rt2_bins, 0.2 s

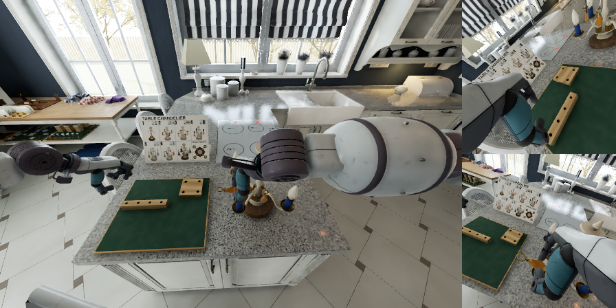R 428 71 290, -18 22 -96, 96 25 -12, 11, tips 24 35 134, 27 78 135, 8 55 79. L 428 556 199, 0 1 -100, -96 27 0, 24, tips 24 -27 133, 25 -89 135, 9 -54 93. Base. Head 13 40. Camera 128 19 697, 75 17 -64, 22 -98 0

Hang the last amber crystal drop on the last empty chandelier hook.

0 140 93 150 141 133 127 255 128 128 128 128 128 128 128 128 128 128 128 128 128 128 128 203 128 128 128 128 128 128 128 128 128 128 128 128 128 128
